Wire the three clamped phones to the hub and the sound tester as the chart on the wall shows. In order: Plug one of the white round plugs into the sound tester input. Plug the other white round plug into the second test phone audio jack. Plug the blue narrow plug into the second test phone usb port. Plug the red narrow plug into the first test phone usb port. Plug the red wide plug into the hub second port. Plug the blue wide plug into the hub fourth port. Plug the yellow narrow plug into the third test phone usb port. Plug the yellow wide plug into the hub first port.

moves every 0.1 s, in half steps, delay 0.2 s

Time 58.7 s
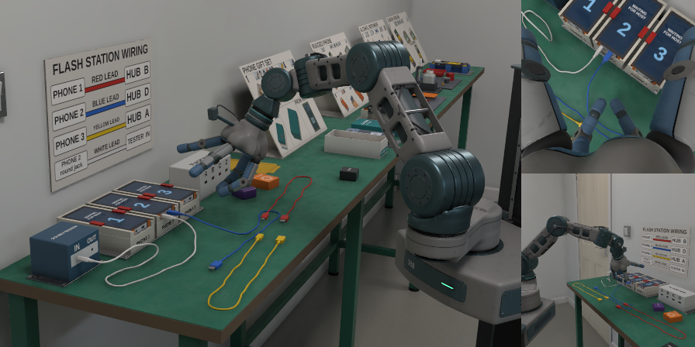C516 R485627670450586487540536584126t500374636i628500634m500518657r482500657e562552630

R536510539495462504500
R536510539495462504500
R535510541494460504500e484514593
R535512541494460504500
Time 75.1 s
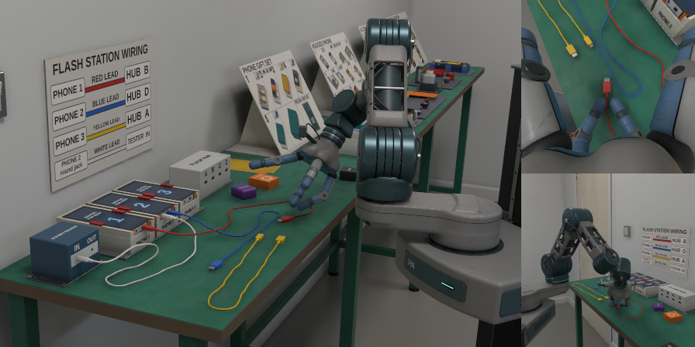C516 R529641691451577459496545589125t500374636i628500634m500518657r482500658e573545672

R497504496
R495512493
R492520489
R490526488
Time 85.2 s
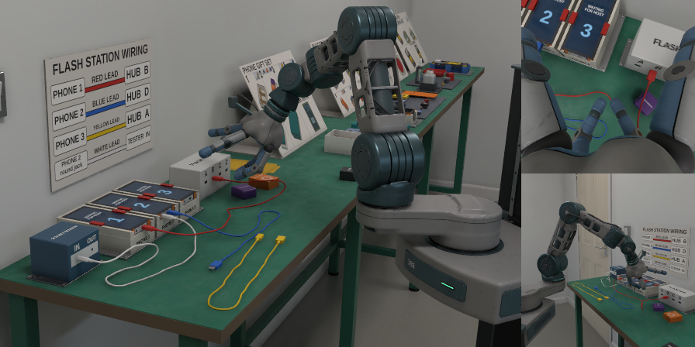C516 R494627700446584500559538572125t500374636i628500634m500518658r482500657e559537649

R501502420498462504500
R499504419495462504500
R498504416495462504500
R497506418498460504500
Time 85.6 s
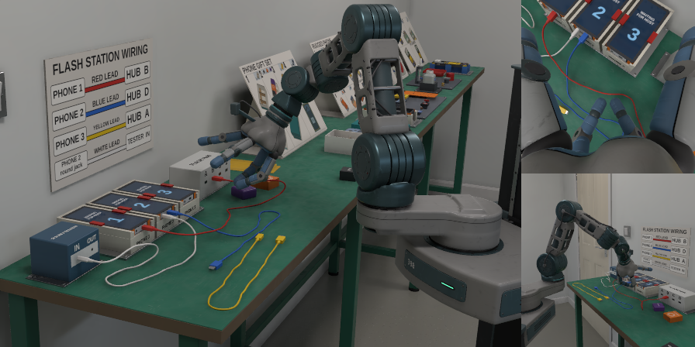C516 R494628684446583486539539583125t500374636i628500634m500518658r482500657e560536646

R496508419498460504500
R495508419496462503500
R494510420496464503500
R494510420495462504500
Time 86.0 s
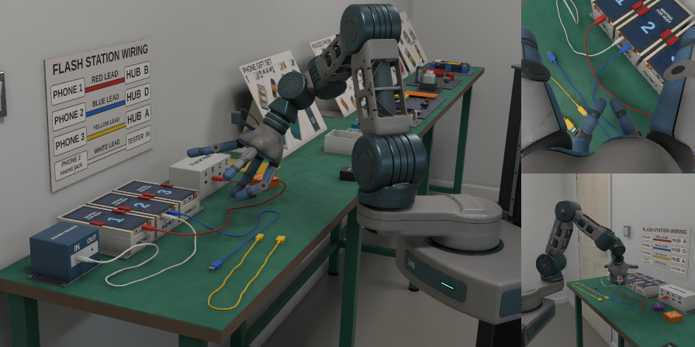C516 R493629665450581468510541590125t500374636i628500634m500518658r482500657e559535643

R495512419495462504500
R493514418496462503500e478512491
R492516419496462503500e473518491
R491518421496462503500e471516496
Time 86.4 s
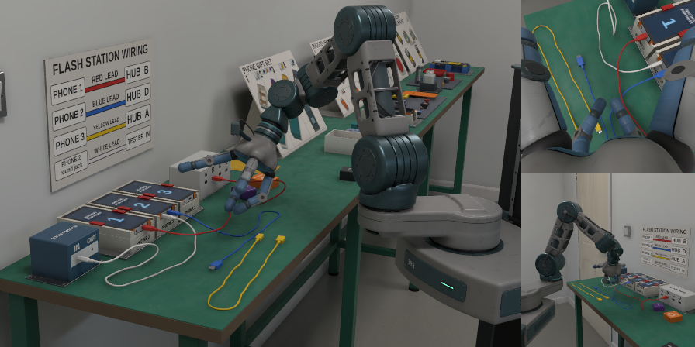C516 R492631650457579456487543589125t500374636i628500634m500518658r482500657e556536642

R491524426496466503500
R494528429497474501500
R494532441497484501500
R496530455498490499500
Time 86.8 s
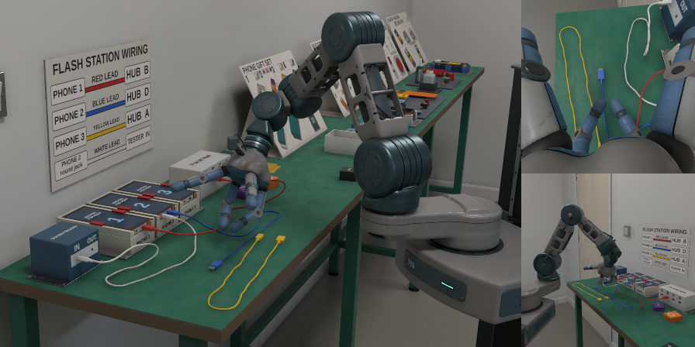C516 R491637631470577444463545581125t500374636i628500634m500518658r482500657e549540640

R497522476
R498514490500500500500
hold
hold
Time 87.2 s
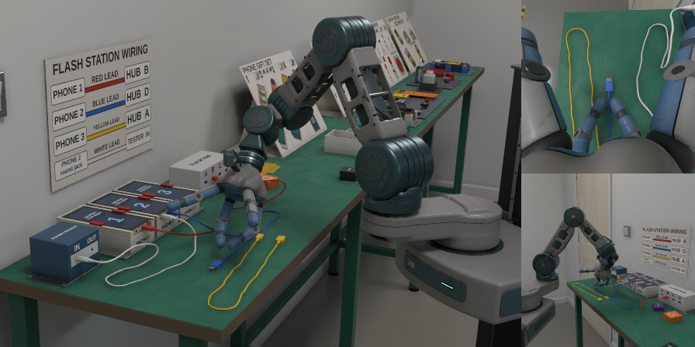C516 R490641625473577442459546579125t500374636i628500634m500518658r482500657e546542639

hold
hold
R498506495
R496512491500498500500
R491520486
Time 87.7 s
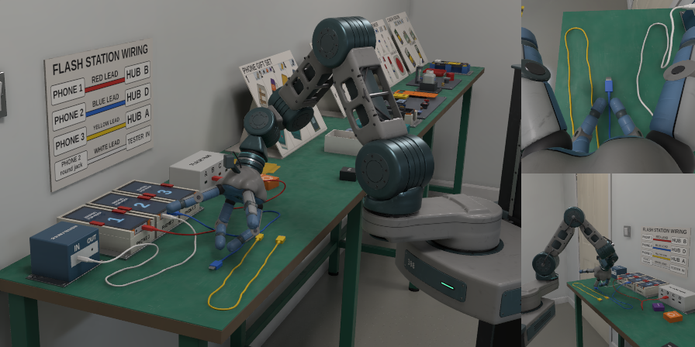C516 R490642625472577442460546579125t500374636i628500634m500518658r482500657e546542639

R489526486500498500500
R492528489
R496524494
R498514499
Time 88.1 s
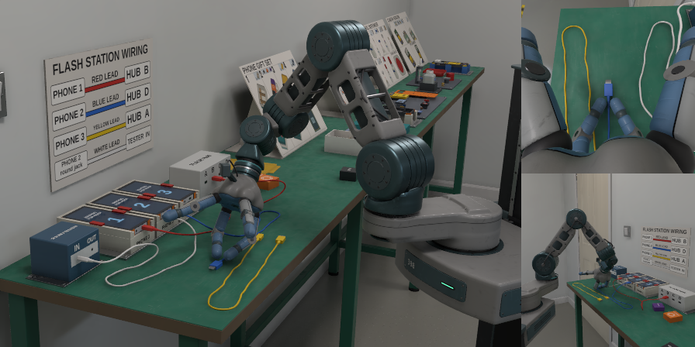C516 R488647622474576441458546578125t500374636i628500634m500518658r482500657e543544640

R501512498m500503501r497500501
Rm500506503r494500503
Rm500510504r490500504
Rm500514506r487500506
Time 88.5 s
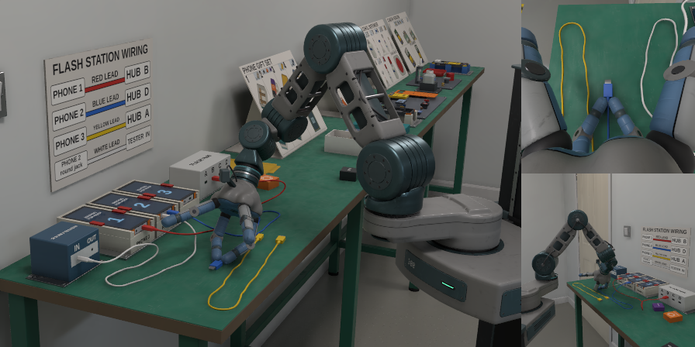C516 R488648622473576441458545579121t500374636i628500634m500514656r486500656e542545641

Rm500518506r484500506
Rm500519506r482500506
Rm500483490r517500490
R498510499
hold
Rm499491495r510501494
Rm499490495r510501494
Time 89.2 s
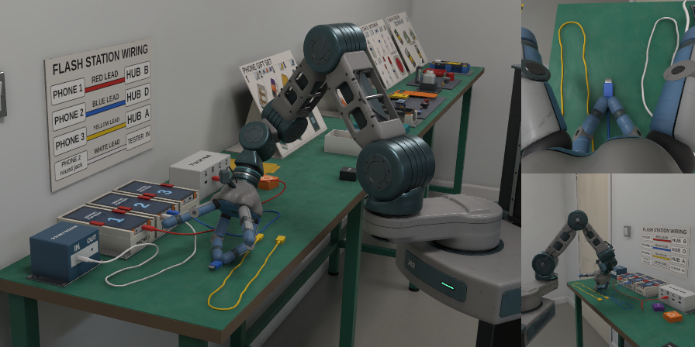C516 R488649622473576441458546579116t500374636i628500634m500509653r491500653e542545641

Rm499490495r510501494
Rm499491495r510501494
R500502500m499491495
Rm499491495
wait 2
R501486503
R503468508500504500500
R506440519503512499500
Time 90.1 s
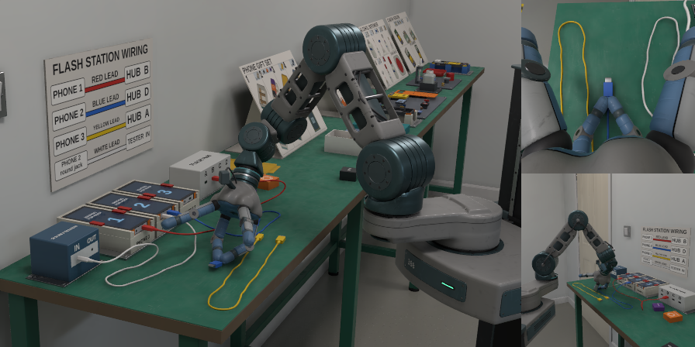C516 R488649622473576441458546579116t500374636i628500634m500509653r491500653e542545641

R511422531503520499500
R516414548504528497500
R519420568504534497500
R522430583505538496500
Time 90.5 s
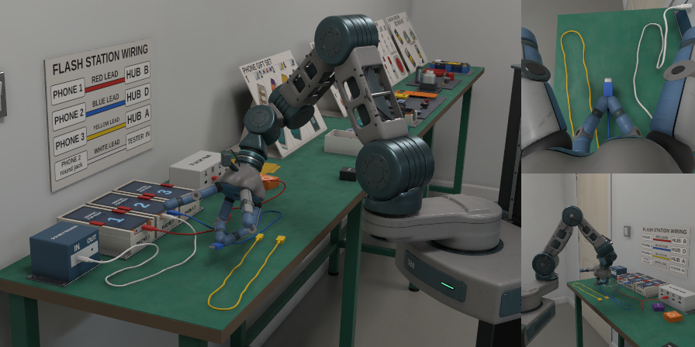C516 R489638625469577445465545582116t500374636i628500634m500509653r491500653e549539636

R525442592505538496500
R526454599503538495500
R526464603502538496500
R525472605502538496500
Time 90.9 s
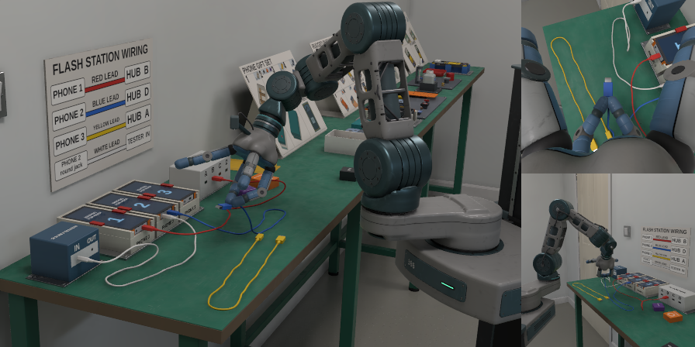C516 R493623642458580457489542590116t500374636i628500634m500509653r491500653e560533631

R525478605503536495500
R524484607503538495500
R523490608503538495500
R522496610503538495500
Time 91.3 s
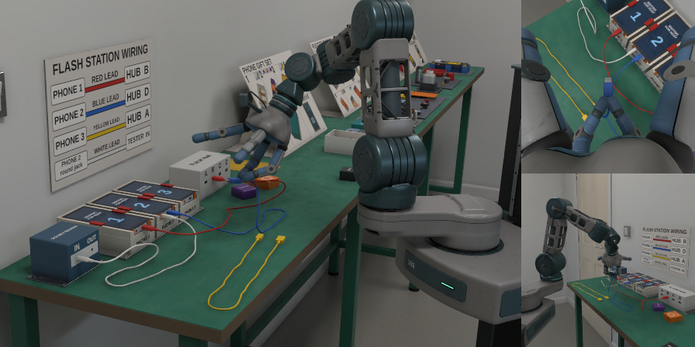C516 R498617664451582471515541590116t500374636i628500634m500509653r491500653e564532634

R520500609504538493500
R519506611503538495500
R518508610503538495500
R516514609503538495500
